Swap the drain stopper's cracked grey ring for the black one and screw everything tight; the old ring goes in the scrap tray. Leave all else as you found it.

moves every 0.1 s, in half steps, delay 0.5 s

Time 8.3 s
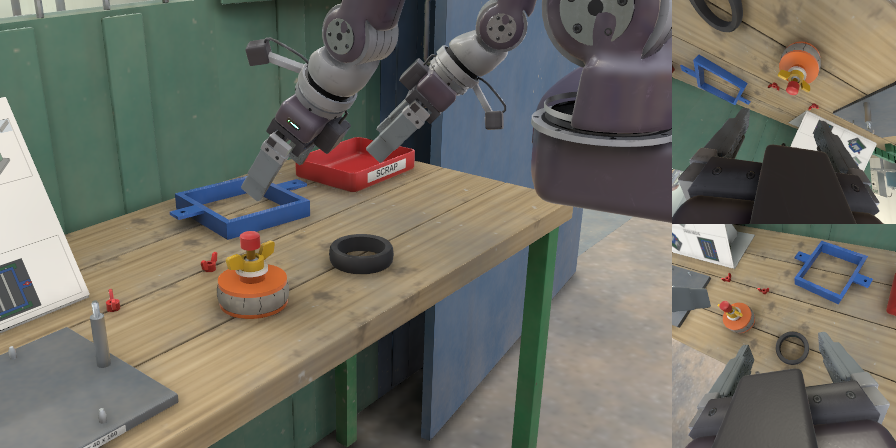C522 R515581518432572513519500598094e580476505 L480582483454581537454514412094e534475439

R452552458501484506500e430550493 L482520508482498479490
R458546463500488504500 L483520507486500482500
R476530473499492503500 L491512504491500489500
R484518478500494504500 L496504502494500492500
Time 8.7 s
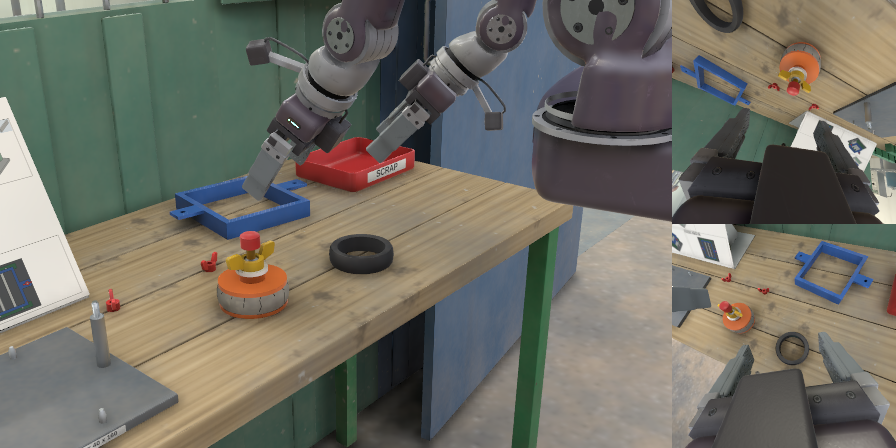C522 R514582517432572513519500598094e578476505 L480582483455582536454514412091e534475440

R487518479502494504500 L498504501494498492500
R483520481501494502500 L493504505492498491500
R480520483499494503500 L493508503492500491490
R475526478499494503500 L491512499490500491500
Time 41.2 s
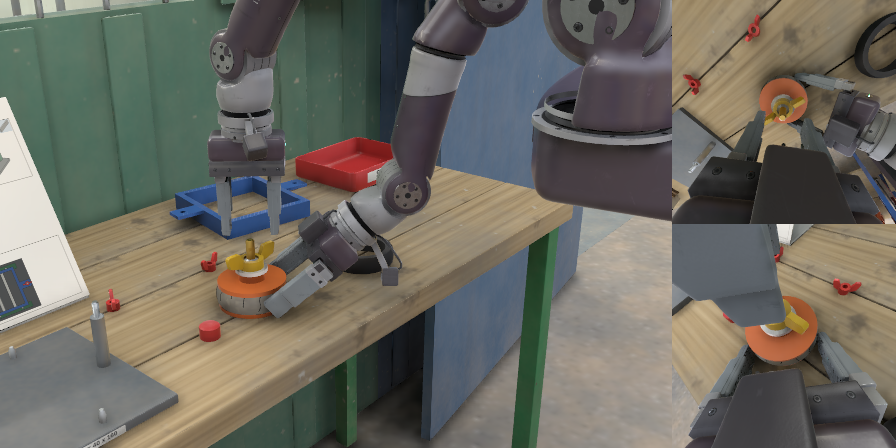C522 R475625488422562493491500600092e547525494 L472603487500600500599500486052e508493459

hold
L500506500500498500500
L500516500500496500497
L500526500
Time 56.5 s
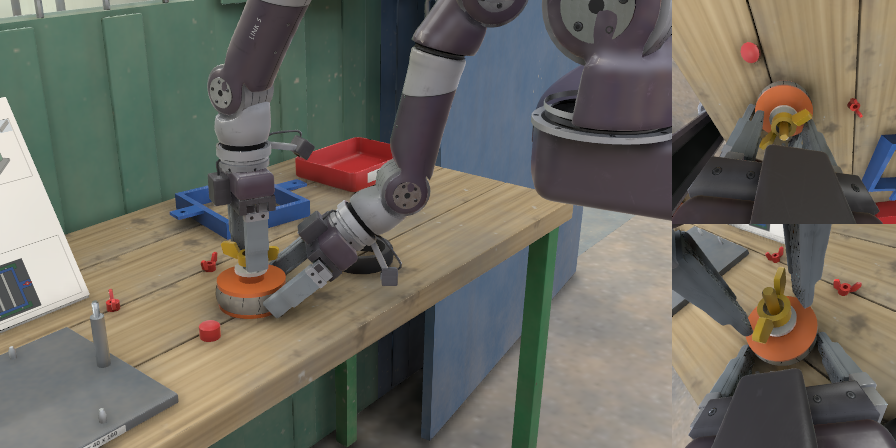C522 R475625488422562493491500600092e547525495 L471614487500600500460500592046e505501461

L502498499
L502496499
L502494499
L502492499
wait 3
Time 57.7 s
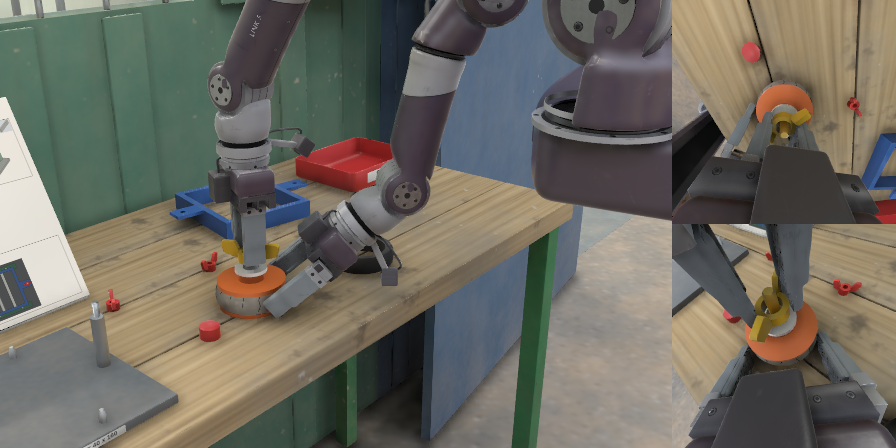C522 R475625488422562493491500600092e547525494 L471613487500600500460500592033e506501461

L471460493500472500500
R504498500 L462470492500468500500
R506496499 L459482489500466500500
R509486501 L456490488500466500500
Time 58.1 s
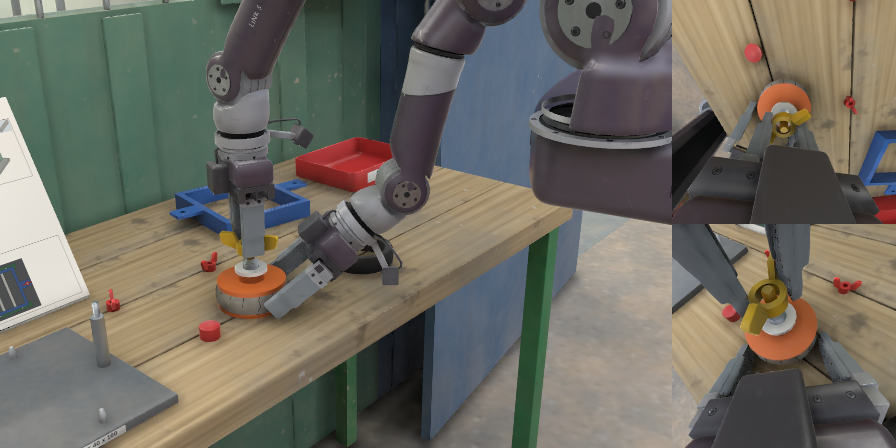C522 R475625488422563493491500600094e547525494 L470607487500600501458500591033e507495459

R512476502 L456498488498466501500
R504460500500500496500 L459504491499466503500
R493446499501500493500 L462512492501466502500
R484440498500500489500 L471528493501466502500
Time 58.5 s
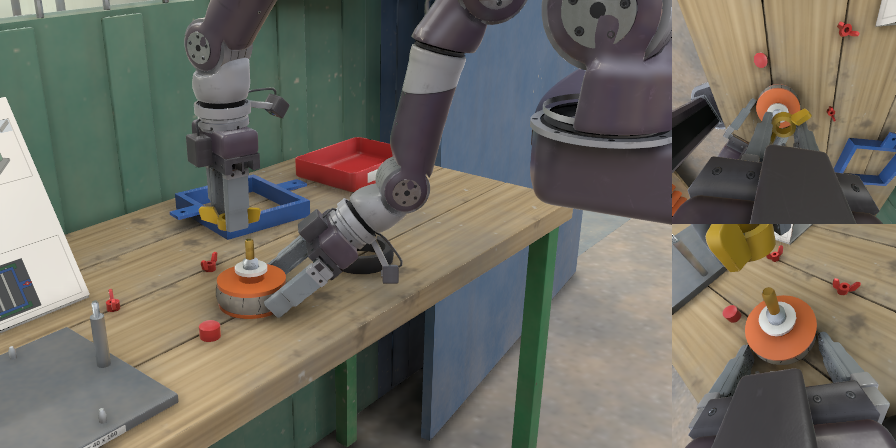C522 R476625488423563493491500600094e547524494 L463599485500600501439500579033e504494456

R477442497500500485466 L481542495501466502500
R480456498501500487500 L486550497501466502500
R486468497501500491500 L490558498501464502500
R496484500 L491558499501466502500
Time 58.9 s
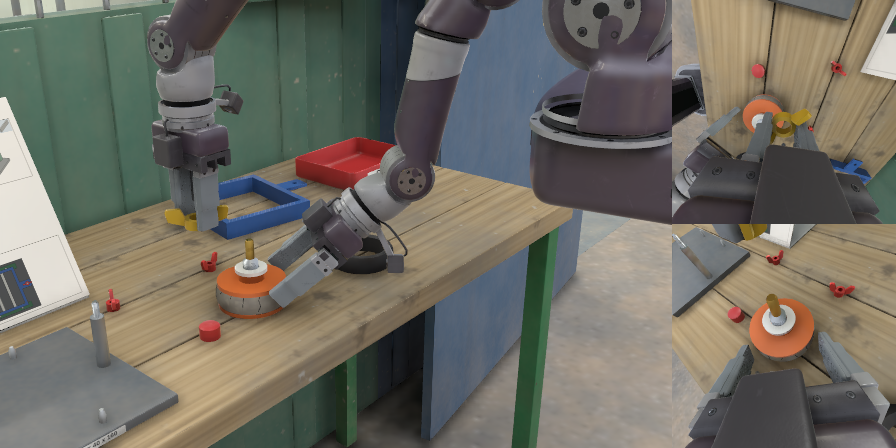C522 R477618488424564493491500600094e548515495 L453600483501600500420501561033e499500455

R500494500 L493558499501468502500
L493556499501470502500
L493550499501474502500
L496540500501482502500
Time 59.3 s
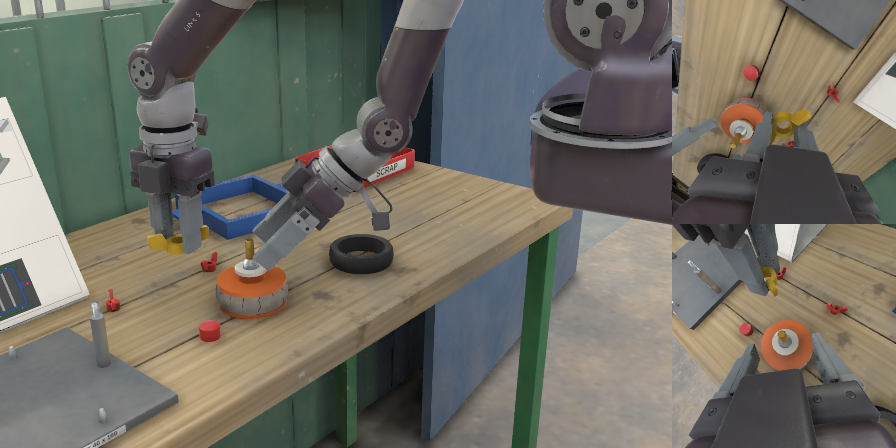C522 R472607488430571494491500600060e548506495 L448610482501600500407501537033e496511455

L500532500501490502500
L502520499
L502510499500500500517
hold
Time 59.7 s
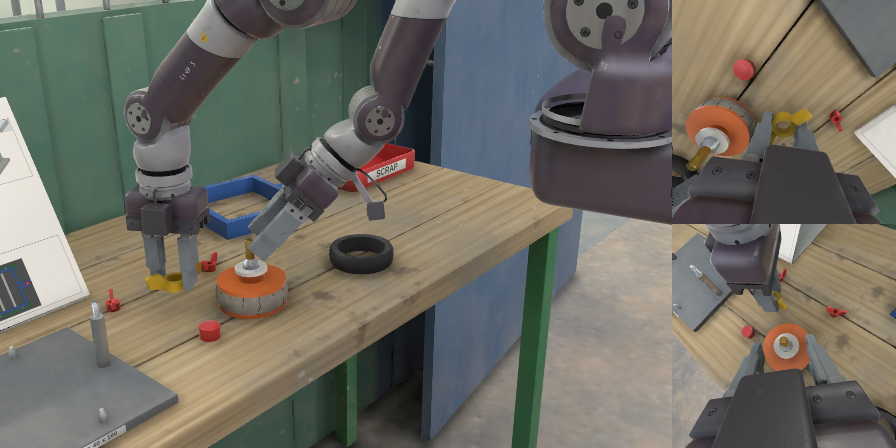C522 R472606488431572494491500600060e548505495 L446623481500600500401501513033e494524455

hold
hold
L504498500
hold
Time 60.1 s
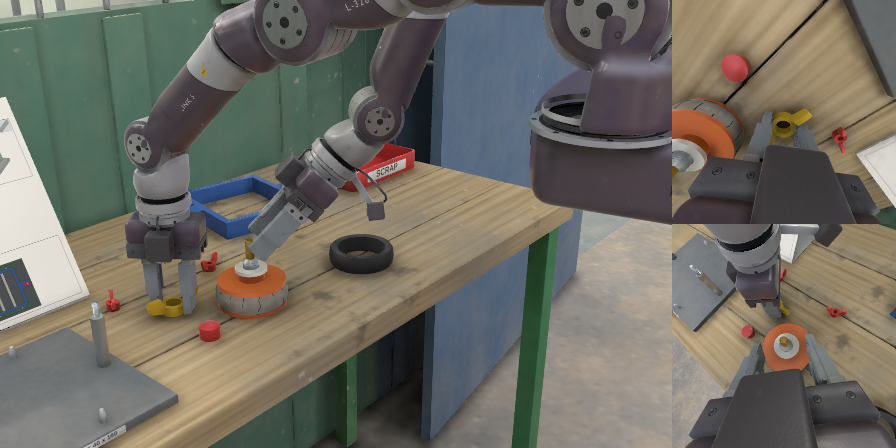C522 R472606488431572494491500600060e548505495 L445629481500600500400500506035e493529455

hold
hold
hold
hold
hold
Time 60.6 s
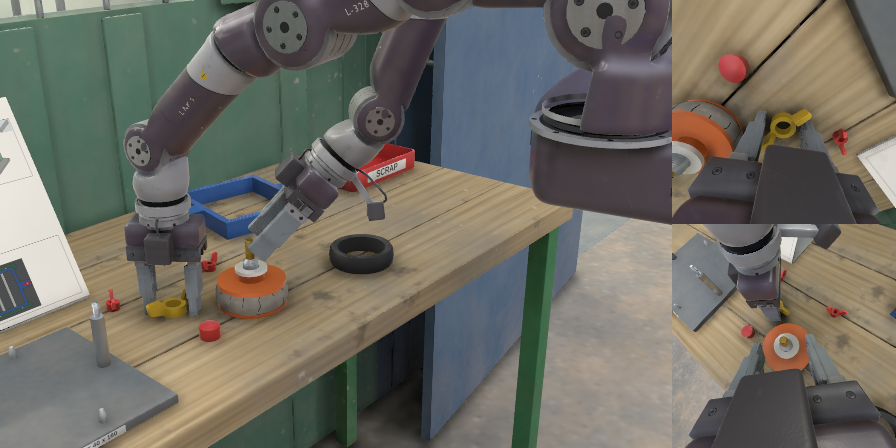C522 R472606488431572494491500600060e548505495 L445630481500600500400500506050e493529455

hold
R498502501 L504482500
R491508499 L504464500501500502500
R487514499 L500446500502504506500
R485520500502500499500 L500436500503510507500
R487520499 L499438503505516513500
R491518499 L499448503507518517500
R497512499 L501462502505516513500
R500504500 L503474501504510509500
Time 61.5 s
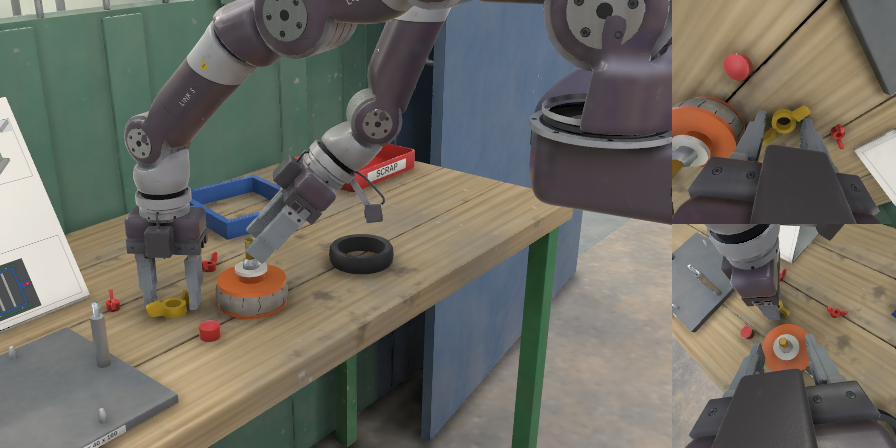C522 R470608488431572494491500600060e546508494 L445625481499600501400499507050e494522455

L503488501502504504500
R503498501
hold
R503498501500500500470
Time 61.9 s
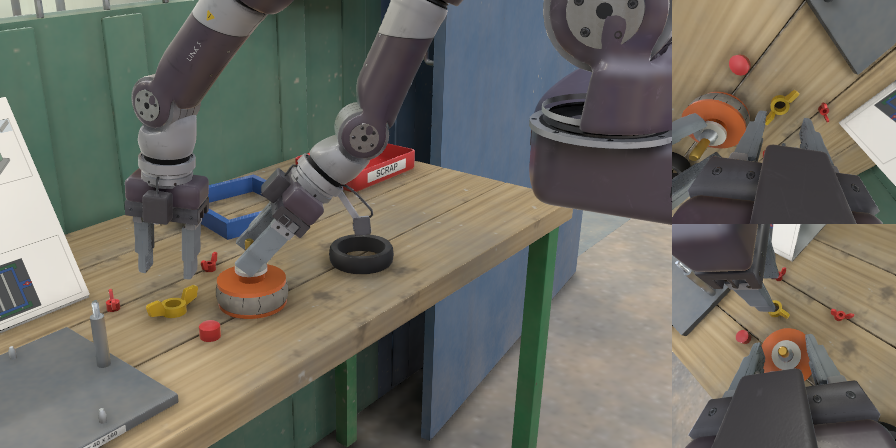C522 R467613488431573494491499600060e544513494 L444613482489599506402488518050e497508453

hold
hold
R502498499
hold
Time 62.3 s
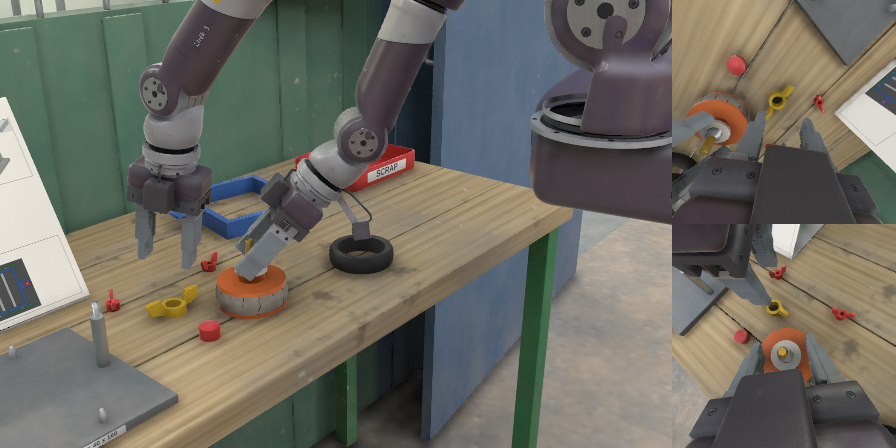C522 R467613488431572494491499600060e544513494 L444611482486599507403485521050e497506453

hold
R502490499
R502478499 L502496499
R502456499 L506488499502504504500
R504434500 L513480501503506507500
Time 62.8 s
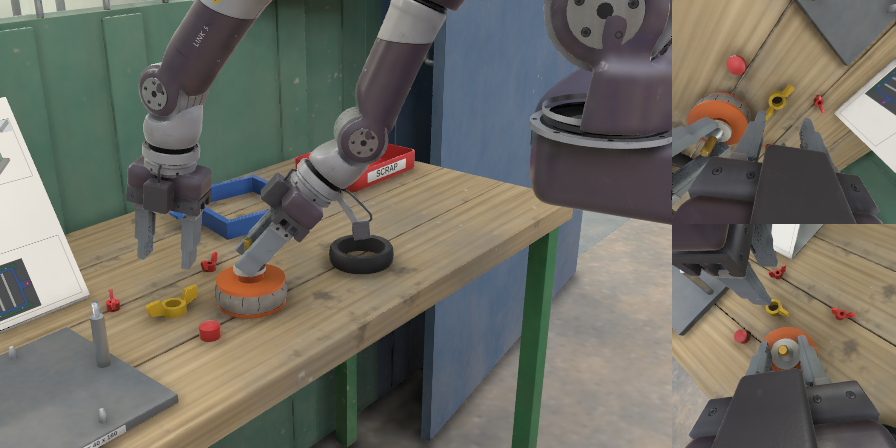C522 R467613488431573494491499600039e544513494 L444611482487599507403485521050e497506453

R518418501 L523470503505512511500
R535412505 L532460504505518517500
R556426509499502498500 L541462504507520521500
R576448511 L547468504508522523503
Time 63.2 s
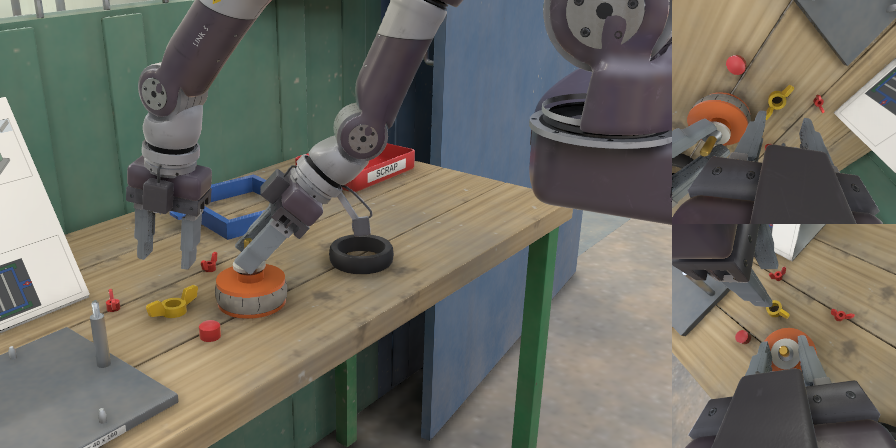C522 R467610488431573494491499600039e545508494 L444610482486599508403485521050e498505453

R588478513 L552480504508524523500
R591506514500502500500e522484506 L556490504508524523500e544480490
R574540510 L557496506508524523500
R553568508 L555500507506524524500
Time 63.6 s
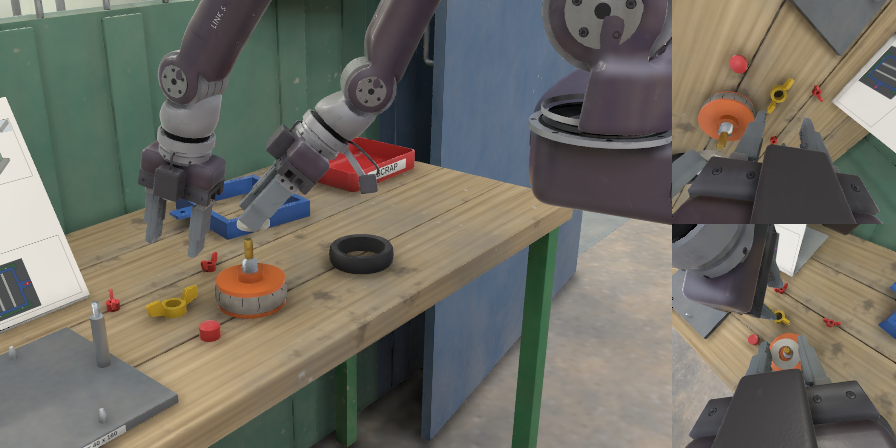C522 R472592488431572494491499600039e554492495 L449604482476596513409473531050e505494451

R535588507 L551512507506522524500
R526598504 L542522506506522524500
R522598501 L535532507506520524500
R522590501 L532536504507518521500
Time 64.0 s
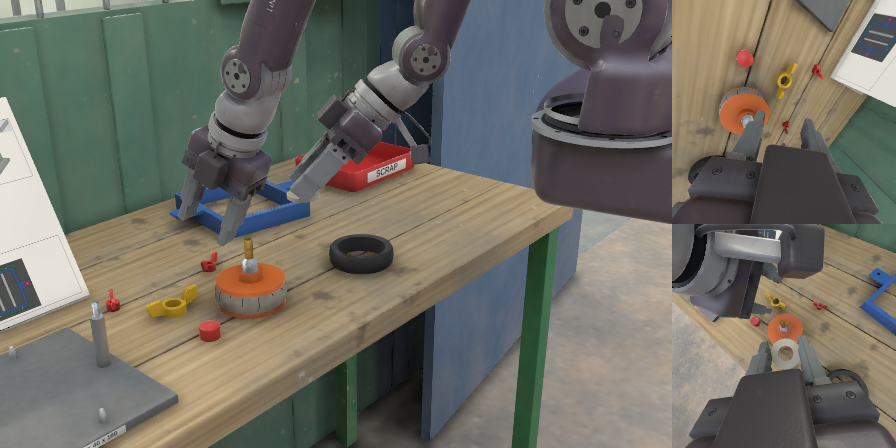C522 R490590491431572495492500600039e560487496 L460600483463590524422455544053e514488449

R518568501 L523528503505514517500
R511548500 L515516500501510513500
R504528500 L508506499491518515500
R503512501 L504502500477532518500
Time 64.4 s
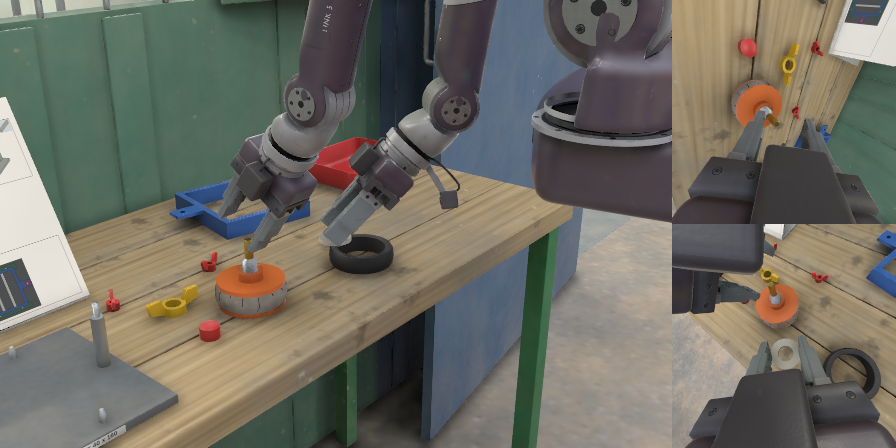C522 R497610492432573495492500600039e554504496 L470603484452580535441441554053e518493450

R502504499 L501500502466548528500
R502500499 L502498499457558536500
L502498499453562537500
L502498499453564537500
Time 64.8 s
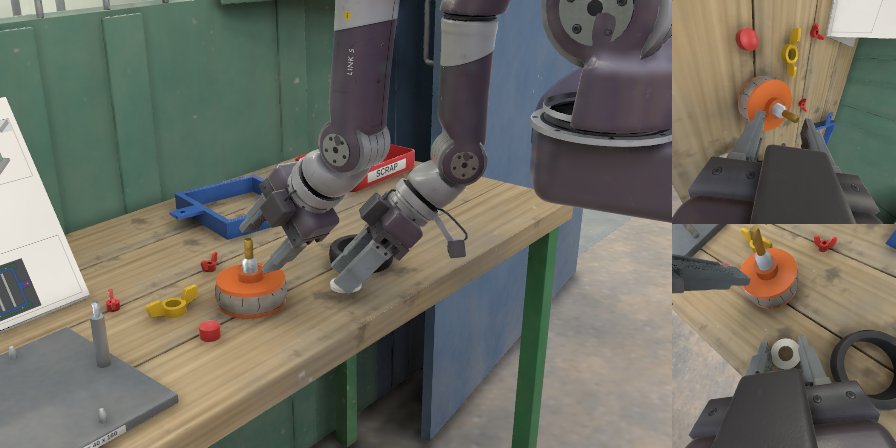C522 R500625492431573495492500600039e551515496 L475609485446574541455434560053e518499451

L502498499453566537500
L502498499453562537500
L502498499461552532500
L503498501471538523500
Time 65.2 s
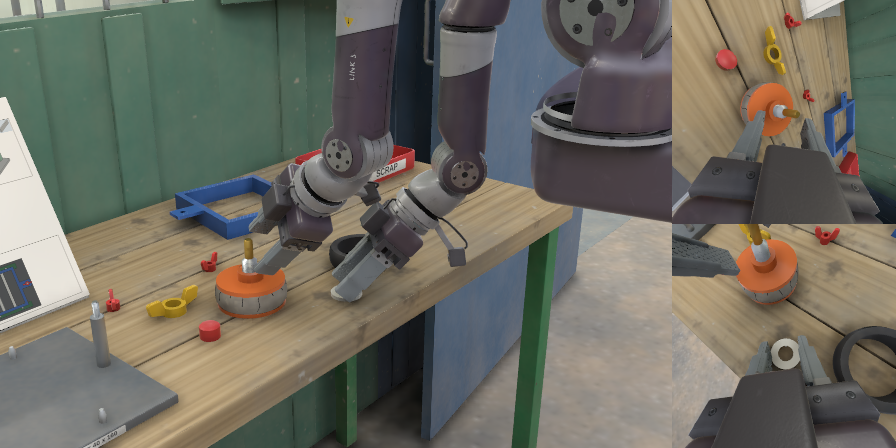C522 R500626492431573495492500600039e551515496 L475609485446573542497449586053e518499451

L502498499483520512500
L502498499
hold
hold
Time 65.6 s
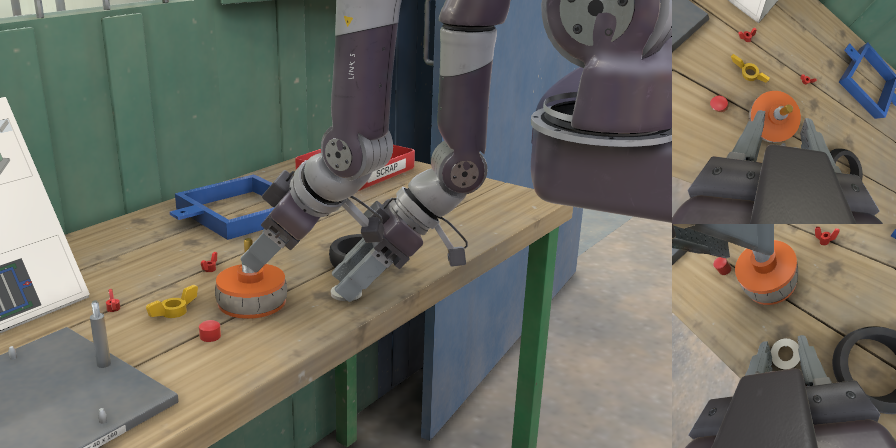C522 R500626492431573495492500600039e551515496 L475609485446573542549487586053e518499451

R502498499500500500521
hold
hold
hold
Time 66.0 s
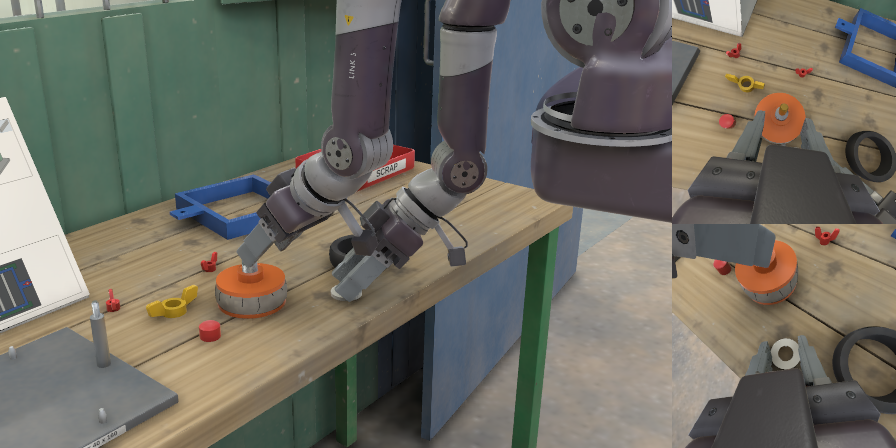C522 R500626492431573495492500600039e551515496 L475609485446574541561500579053e518499451

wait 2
R503488501500500500496 L495502504
R503474501500500500488 L489508509
R502458499 L481516512501500502500
R499448498500500500497 L476524515
R500456500 L481524512
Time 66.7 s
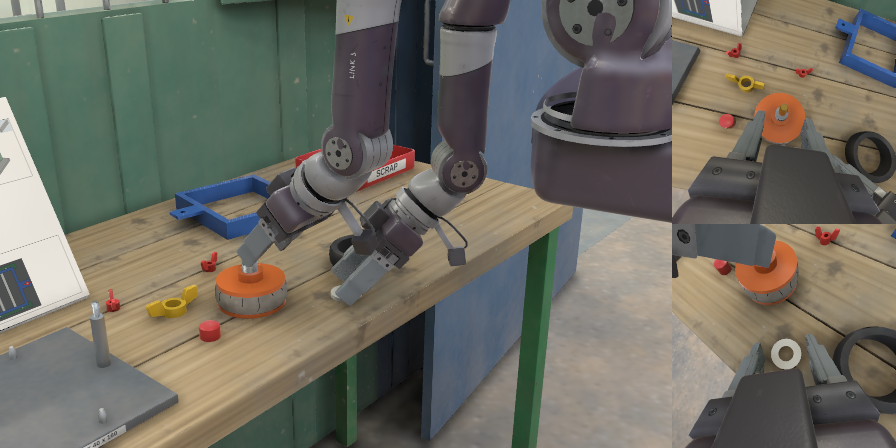C522 R500625492432573495492500600060e551515496 L475609485446574541561500579053e518499451

R502468499 L488522507
R502482499 L495516504
L501508502
L502502499
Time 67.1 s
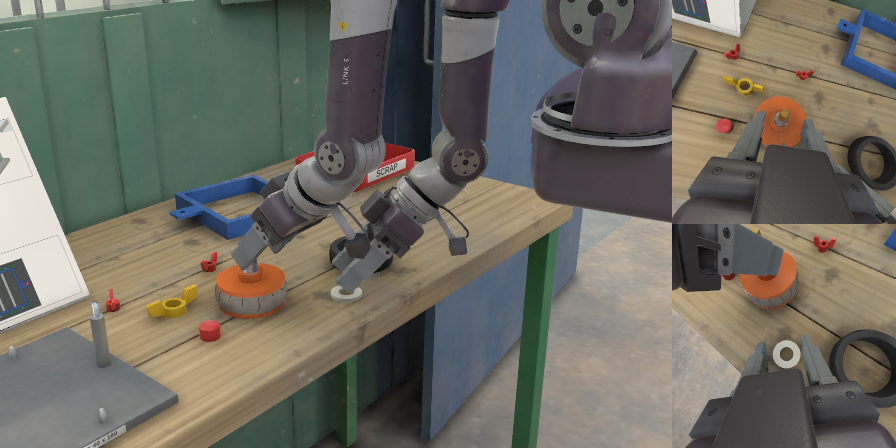C522 R500619492432573495492500600045e553507496 L471612487446573541561500579053e516504453

L502500499
hold
L502498499500500500460
L502498499500500500460
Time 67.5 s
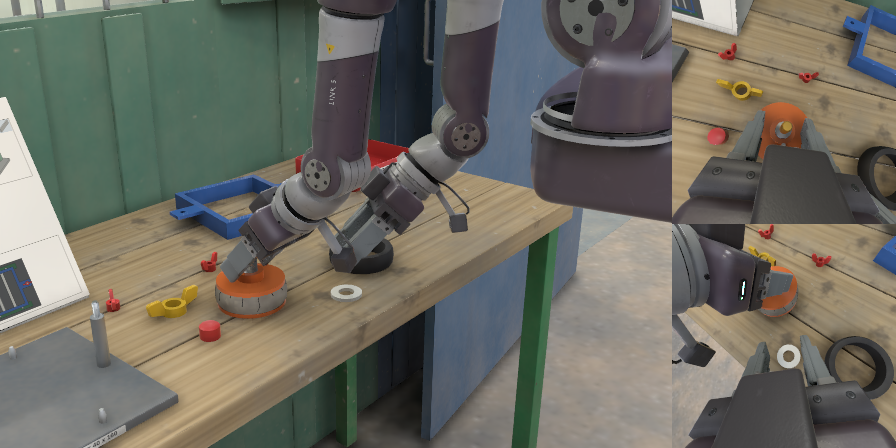C522 R500613492432573495492500600045e554503496 L468617489446573541561500579053e514508454

L502498499500500500460
L503498501500500500490
L503498501500500500490
L502498499500500500490
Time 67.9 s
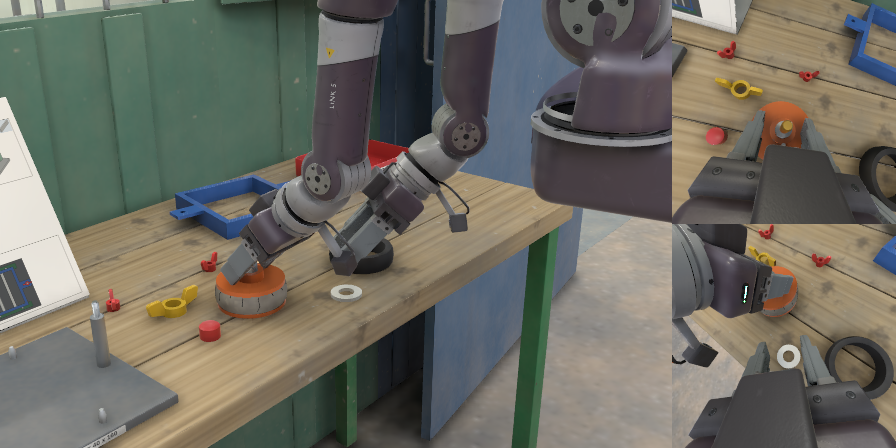C522 R500613492432573495492500600045e554503496 L468618489446573541561500579052e514508454

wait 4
L502490499
L502480499
Re498500501 L503466501e518476486
R500498500501500502497 L503452501
R488496503501502502500 L502436499
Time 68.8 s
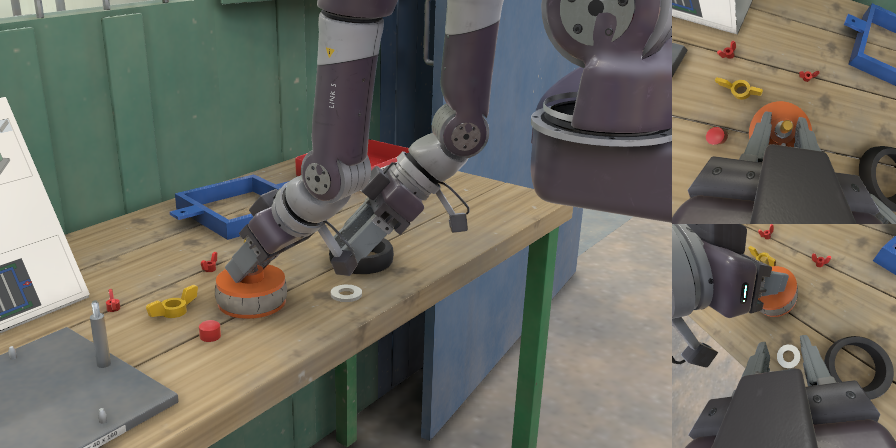C522 R500613492432573495492500600045e554503496 L468618489446573541561500579035e514508454

R470494506500504500494 L499426498
R446494512498504501500 L491418495500498500500
R425492519499504503493 L481416491500496500500
R415490521501506502500 L460422482501490502500
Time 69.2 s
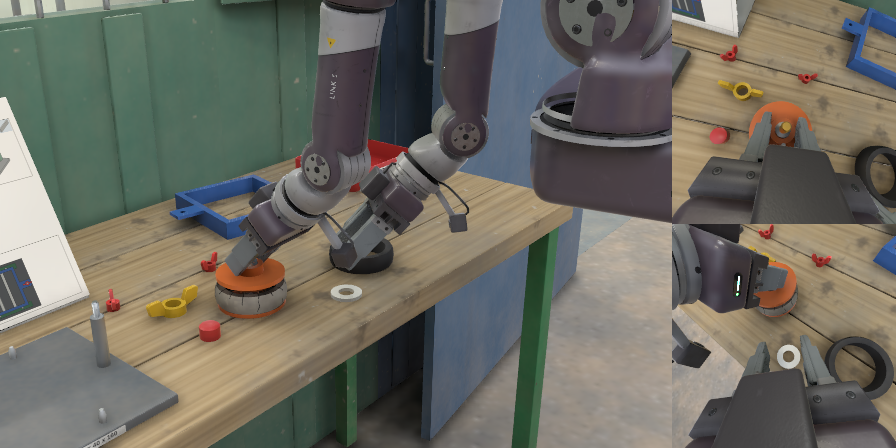C522 R500613492432573495492500600045e554504496 L468613489446573541561500579035e517502452

R417490520501506502500 L441436473501486502500
R437492516501504502500 L425456467500484500500
R461494510501502502500 L414474461500482500500
R484494504 L414494461501482502500
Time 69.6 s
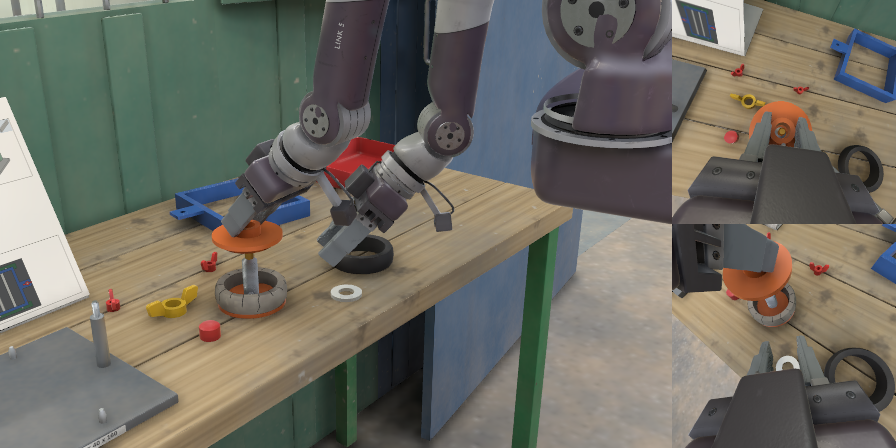C522 R492612494431572496495500600036e552504497 L468599488446574541560500580035e520491448

R498496501501500502497 L418510461501482502500
L430530464499484503500
L443542472499488503500
L462538482500492500500
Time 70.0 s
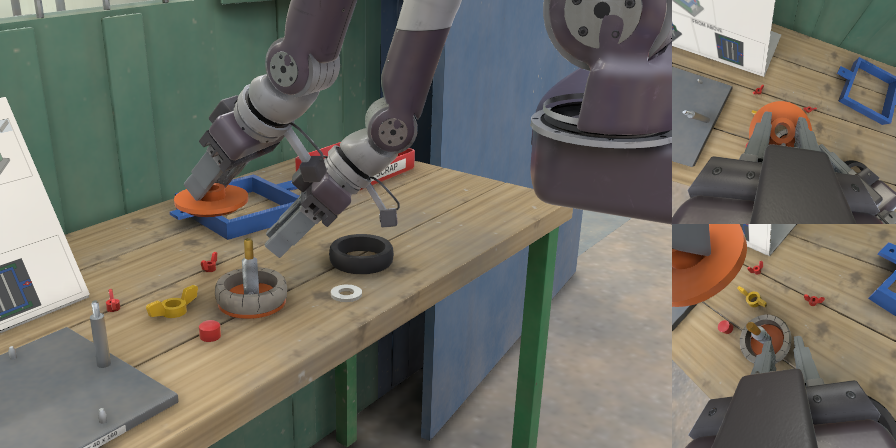C522 R474611498430571499498500600029e546508499 L453585482442574535552499586035e518483442

L480526489500496500500
L492510497
L502502499
hold
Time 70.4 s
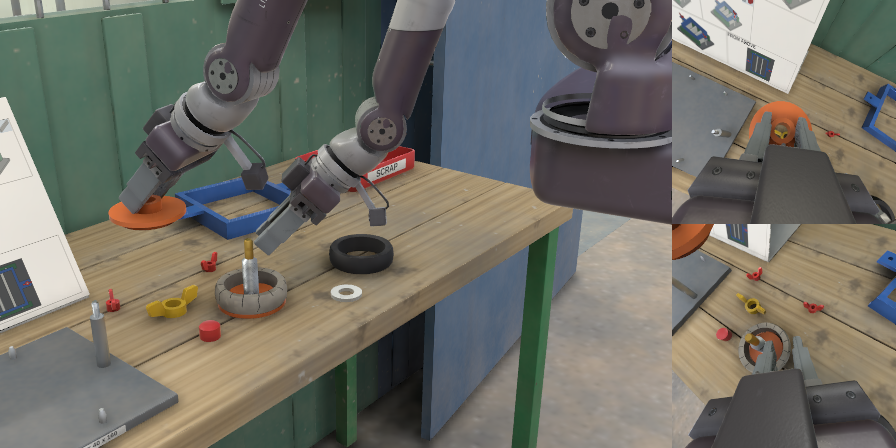C522 R473611498429571499498499600026e546508499 L436590473438573528541500591035e508492441

hold
R494506501
R486514502 L503496501
R478522500498502501500
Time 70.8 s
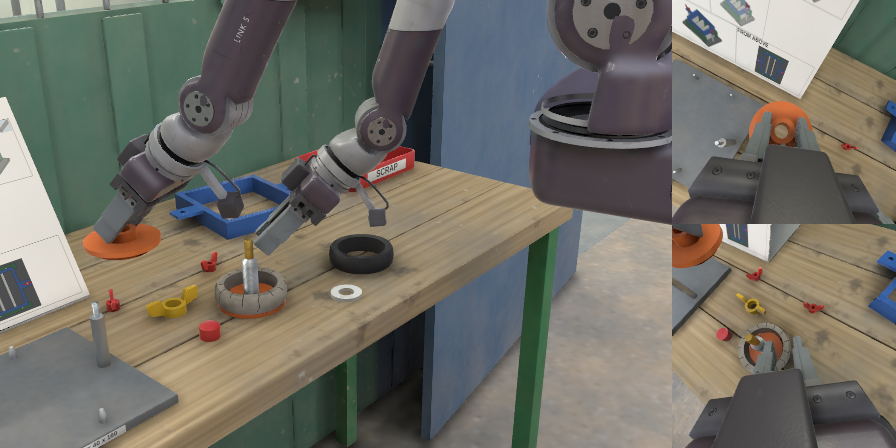C522 R473611498429571499498499600026e546508499 L431595471437573526539500592035e506496441

R477530501
R483532501
R492530501
R498520501
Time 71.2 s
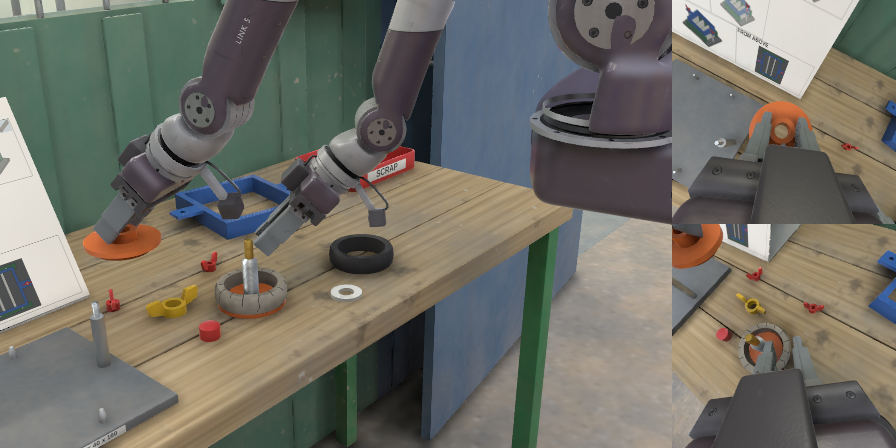C522 R471612498430571499498499600026e545510499 L431595471437573526539500592035e506496441

R502512499
R502504499
hold
hold
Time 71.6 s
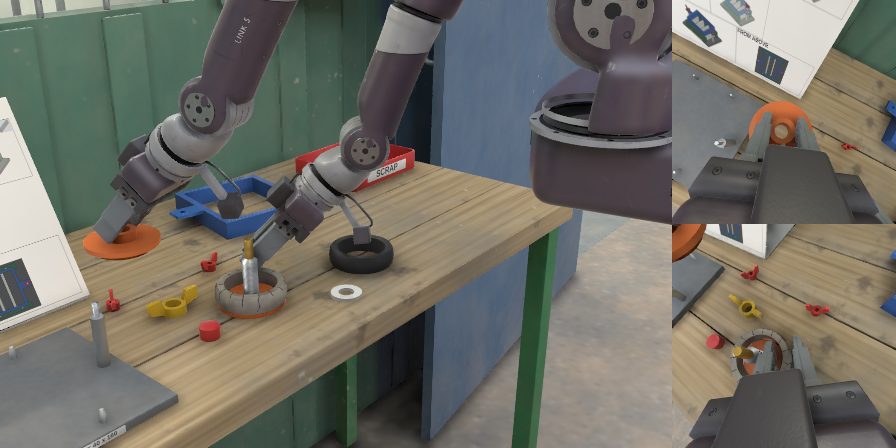C522 R467619499429571499499500600026e542519499 L431595471437573526539500592035e506496441

R503498501500500500474
hold
hold
hold
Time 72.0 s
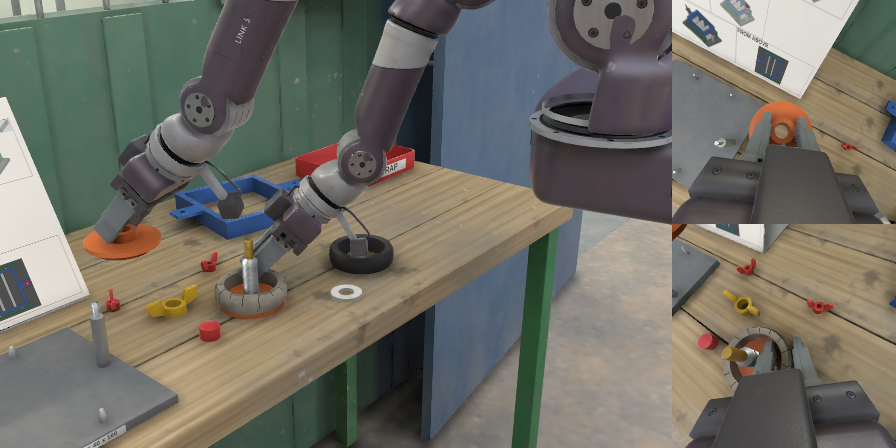C522 R466622498429571499499500600026e542521499 L431595471437573526539500592035e506496441

hold
hold
R504488498e513500501 Le498500501
R504476498
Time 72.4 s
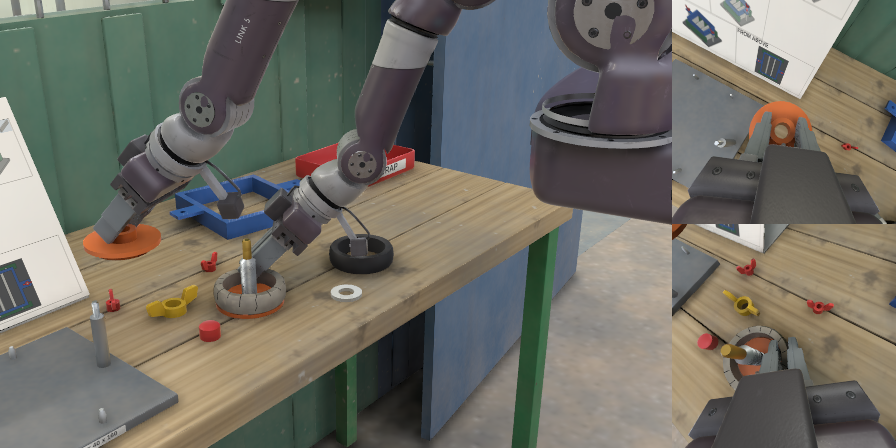C522 R466622499429571499499500600014e542521499 L431595471437573526539500592035e506496441

R503454501
R503432503
R503418507
R506412515500504500500
R513424536500508500500
R521442559500512500500
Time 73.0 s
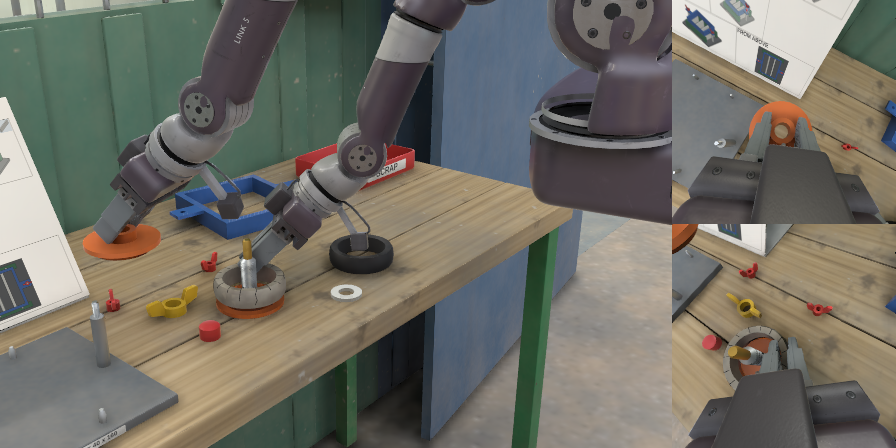C522 R466616498429571499499500600014e544517499 L431595471437573526539500592035e506496441

R530460581500518500500
R534472596500522500500
R537476602500522500500
R538480604500524500500
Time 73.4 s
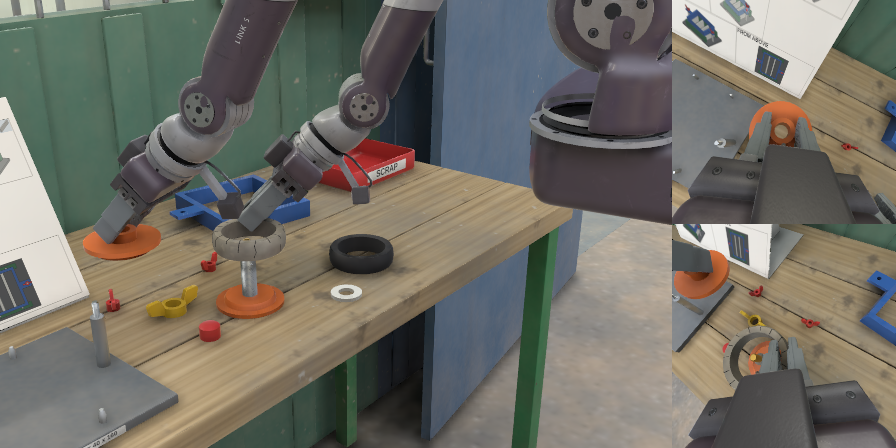C522 R468599502429571501502500600014e549501501 L431595471437573526539500592035e506496441

R538484604500524500500
R539488603500524500500
R539494603500524500500
R539498603502526499500
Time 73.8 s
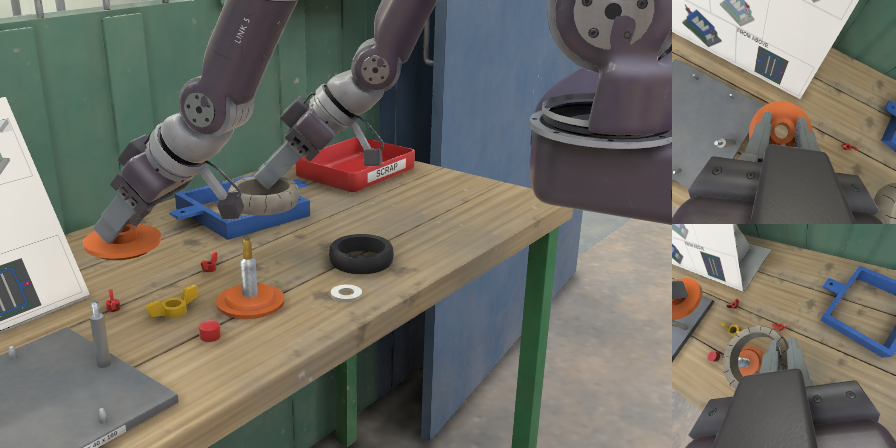C522 R474592522430571511516500599014e554494509 L431595472437573526539500592035e506496441

R539498603502526499500
R540498605500524500500
R540498605500524500500
R541498602502524499500
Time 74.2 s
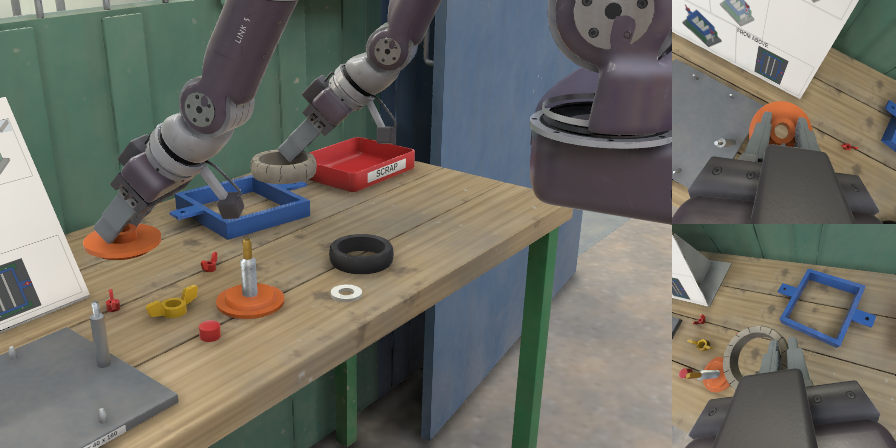C522 R482590545433571523533501594014e558492518 L431595472437573526539500592035e506496441

R541498602503524501500
R541498602501524502500
R541498602500522500500
R539502601500520500500
